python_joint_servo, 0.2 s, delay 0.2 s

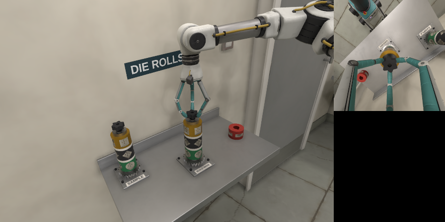R joints 124 30 -106 99 115 -86 46, 596 -92 1057, 0 0 -100, 95 32 0, 40, tips 0 -26 198, 23 14 199, -22 14 199. Torso joints 307. Base. Camera 67 322 1444, 76 -43 -48, -54 -84 -10
arm.servo_j([2.162, 0.520, -1.853, 1.720, 2.004, -1.502, 0.797])
arm.gripper.move(0.040)
arm.move_thumb(0.000, -0.026, 0.198)
arm.move_index(0.023, 0.014, 0.199)
arm.move_middle(-0.022, 0.014, 0.199)
torso.move(0.307)
base.move(0.000, 0.000, 0.000)

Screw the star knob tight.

arm.servo_j([2.264, 0.473, -1.994, 1.710, 2.097, -1.410, 1.820])
arm.gripper.move(0.025)
arm.move_thumb(0.000, 0.005, 0.187)
arm.move_index(-0.016, -0.009, 0.181)
arm.move_middle(0.017, -0.011, 0.180)
